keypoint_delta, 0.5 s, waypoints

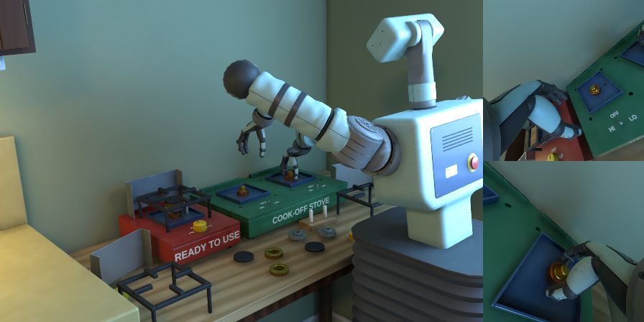R 151 625 1921, -1 100 2, -47 -3 88, 52, tips 13 7 104, 21 71 105, 6 72 105. L 17 461 1656, 0 100 0, 76 0 -65, 53, tips 13 -7 105, 20 -72 105, 5 -72 105. Base. Camera 724, -1 28 96, 100 4 0

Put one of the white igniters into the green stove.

R499493500503499497499499504t500499500i499500500m500500500 L499500500498501503505500497t500500500i500499500m500500500 B500500500
